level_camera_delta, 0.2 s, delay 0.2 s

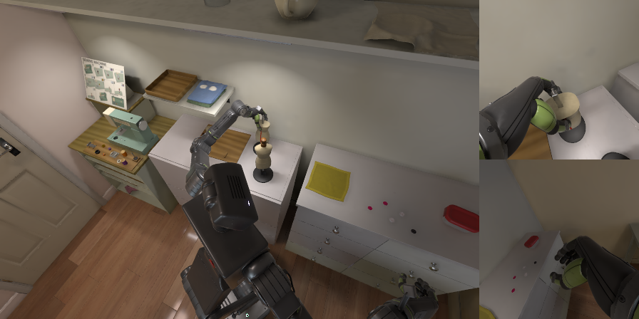R 473 809 116, 33 58 74, 91 1 -41, 27, tips 15 26 124, 21 68 126, 4 68 125, -12 68 121, -28 71 110. L 68 922 948, 33 93 -17, -45 0 -89, 53, tips 15 -11 124, 24 -79 126, 6 -79 125, -10 -43 56, -22 -42 51. Base. Camera 1147, -6 80 60, 100 7 0

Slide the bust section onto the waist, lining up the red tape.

R500500500500500500501t500500500i500501500m500500500r500500500l500500500 L496496502498500497510t500505500i500494500m500494500r500500500l501501501 B500500500
